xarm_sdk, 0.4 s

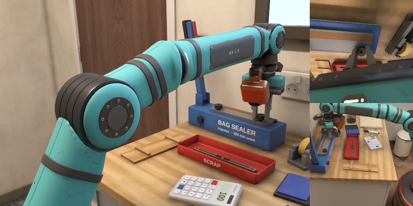R 873 265 99, 0 0 -100, 55 -83 0, 24. Base. Camera 246 -423 417, 37 88 -29, 92 -39 -4
arm.set_servo_cartesian([873.2, 264.7, 99.5, 179.8, -0.1, 33.6])
arm.set_gripper_position(186)
base.move(0.0, 0.0, 0.0)

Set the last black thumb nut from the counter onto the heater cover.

arm.set_servo_cartesian([872.6, 264.7, 99.9, 179.9, -0.1, 29.9])
arm.set_gripper_position(0)
base.move(-0.2, -0.1, 0.0)
